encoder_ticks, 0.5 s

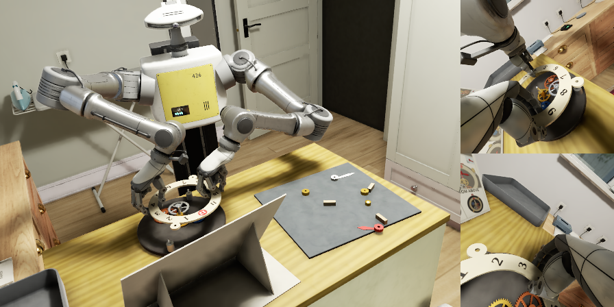R joints 104 51 -107 103 -95 93 -34, 563 -220 98, -1 1 -100, 23 -97 -1, 25, tips 15 29 134, 26 71 135, 7 68 136, -11 46 60. L joints 57 35 -48 119 70 -75 7, 552 -26 98, 0 1 -100, -23 97 1, 25, tips 15 -30 134, 25 -69 135, 7 -73 135, -11 -47 60. Torso joints 676. Base. Camera 1544 -165 762, -86 18 -48, 26 96 -11
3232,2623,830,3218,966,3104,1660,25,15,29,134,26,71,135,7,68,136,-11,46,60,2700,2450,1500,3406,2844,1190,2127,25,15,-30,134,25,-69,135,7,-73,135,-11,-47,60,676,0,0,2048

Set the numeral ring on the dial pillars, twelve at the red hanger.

3232,2625,830,3218,966,3103,1658,10,15,46,130,24,62,133,6,60,133,-11,46,60,2701,2448,1499,3405,2841,1190,2130,10,17,-46,130,25,-61,133,7,-66,133,-11,-46,60,676,2,-19,2039
